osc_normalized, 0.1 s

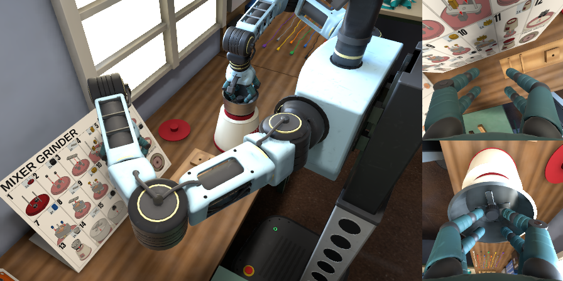R 342 -62 199, 6 -28 -96, 97 22 -1, 29, tips 19 -22 131, 19 23 131, -19 22 131, -19 -22 131. L 426 358 200, -1 0 -100, -23 -97 0, 43, tips 19 30 131, 19 -30 131, -19 -29 131, -19 30 131. Base. Camera -68 674 815, 42 -57 -70, -81 -58 0

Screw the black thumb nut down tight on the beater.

[0.014, 0.014, 0.001, 0.001, -0.001, 0.333, 0.47, 0.000, 0.000, 0.000, 0.000, 0.000, 0.000, 0.000, 0.000, 0.000, 0.000, 0.000, 0.000, 0.000, 0.000, 0.000, 0.000, 0.000, 0.000, 0.23, 0.000, 0.000, 0.000, 0.000, 0.000, 0.000, 0.000, 0.000, 0.000, 0.000, 0.000, 0.000, 0.000, 0.000, 0.000]
